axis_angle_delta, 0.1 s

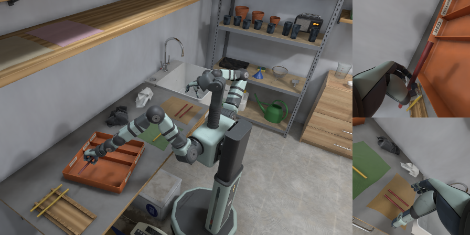R 361 -221 1104, 1 1 -100, 100 0 1, 81, tips 13 -10 103, 18 89 104, 3 90 105, -11 90 102. L 475 567 982, 9 38 -92, -94 -28 -21, 3, tips 15 -27 90, 16 -48 92, 6 -38 54, -8 -35 49. Base. Camera -448 985 2039, 48 -62 -62, -77 -63 3

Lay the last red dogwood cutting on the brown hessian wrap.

right position: 0.0 0.0 0.0
left position: 1.8 -4.3 0.0; rotation: -0.20 0.39 0.90 2.2; gripper: 0.0; thumb: 0.1 -0.3 -0.1; index: 0.0 0.4 -0.2; middle: 0.0 0.0 0.0; ring: 0.0 0.0 0.0
base: 0.0 0.0 0.0
